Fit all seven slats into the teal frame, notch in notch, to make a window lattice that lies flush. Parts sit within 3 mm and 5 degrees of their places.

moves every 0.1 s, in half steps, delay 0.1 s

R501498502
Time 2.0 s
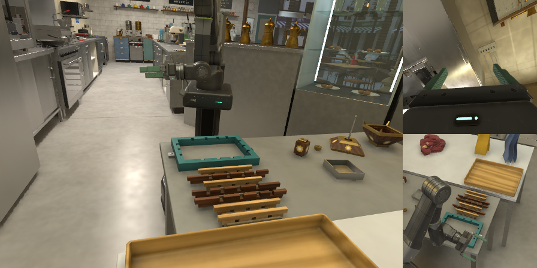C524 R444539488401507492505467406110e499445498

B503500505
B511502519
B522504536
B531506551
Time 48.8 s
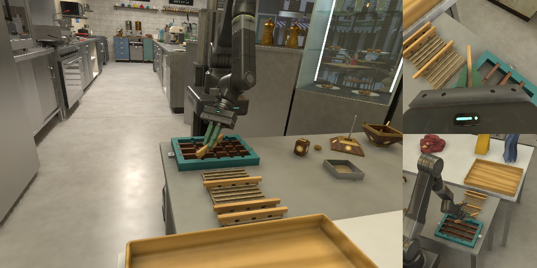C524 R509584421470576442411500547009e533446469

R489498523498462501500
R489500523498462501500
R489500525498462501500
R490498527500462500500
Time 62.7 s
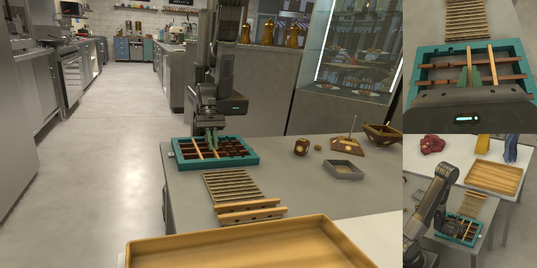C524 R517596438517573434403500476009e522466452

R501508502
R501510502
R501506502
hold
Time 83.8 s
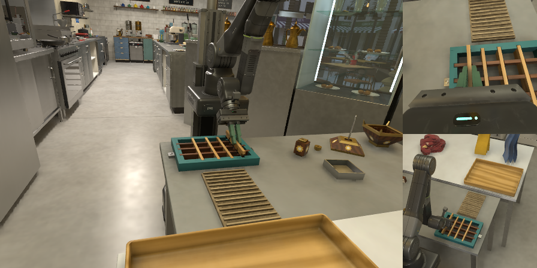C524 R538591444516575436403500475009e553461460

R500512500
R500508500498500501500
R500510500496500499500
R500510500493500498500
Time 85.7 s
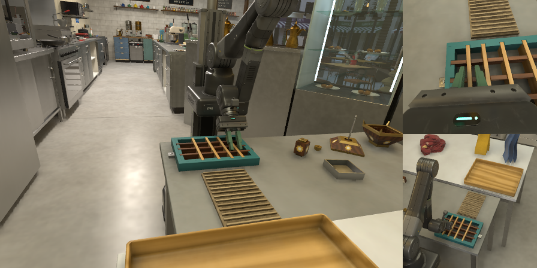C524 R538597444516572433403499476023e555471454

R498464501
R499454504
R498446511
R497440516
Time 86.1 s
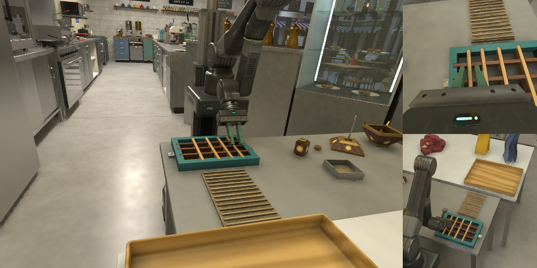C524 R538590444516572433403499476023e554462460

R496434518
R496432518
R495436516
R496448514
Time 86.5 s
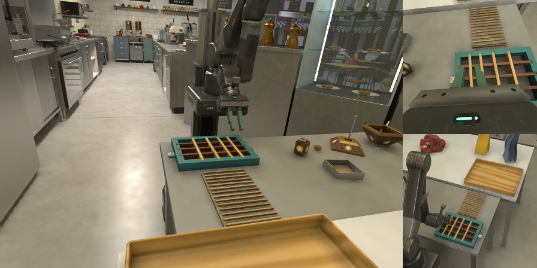C524 R537576448516572433403499476023e550445473

R498462511
R498476507
hold
hold
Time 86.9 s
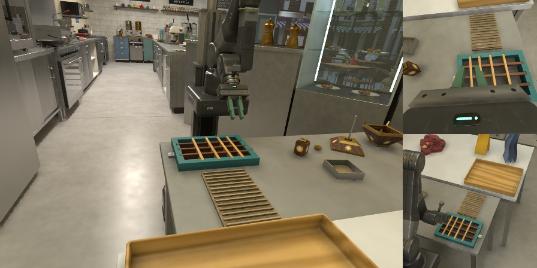C524 R537568450516572433403499476023e546435485

hold
hold
hold
hold
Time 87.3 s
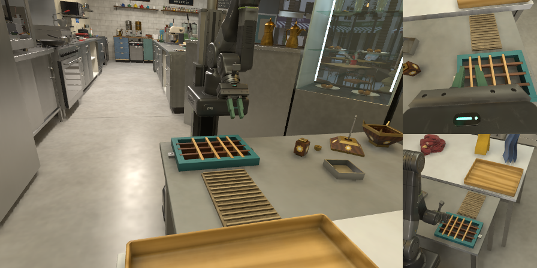C524 R537568450516572433403499476023e545435485

R500500500
hold
hold
hold
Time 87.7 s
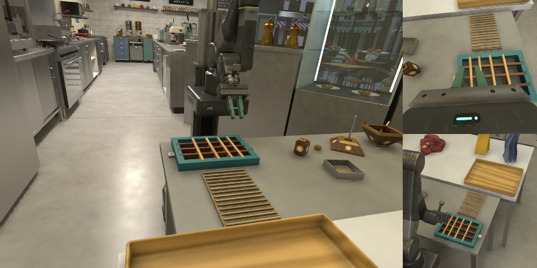C524 R537568450516572433403499476023e545435485

hold
hold
hold
hold
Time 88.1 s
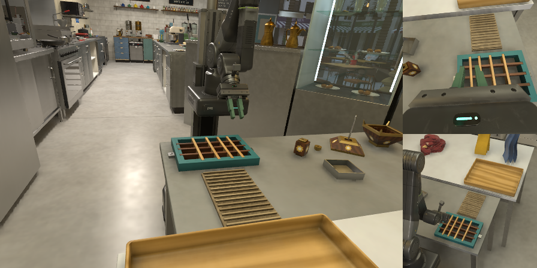C524 R537568450516572433403499476023e545435485

done
